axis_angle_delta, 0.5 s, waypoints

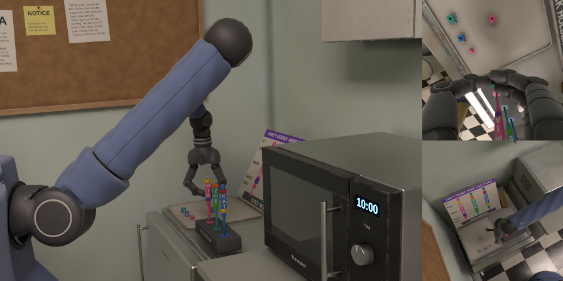R 594 -562 106, 3 -3 -100, -14 -99 2, 0, tips 0 -14 159, 15 3 156, -15 13 161. Base. Camera -1040 -617 597, 98 2 -18, 1 -100 -5

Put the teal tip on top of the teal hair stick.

position: -0.6 -3.0 5.3; rotation: 0.05 0.00 -1.00 43.9; thumb: 0.0 0.7 -0.5; index: 0.0 0.0 0.0; middle: 0.0 -1.1 -0.5
base: 0.0 0.0 0.0
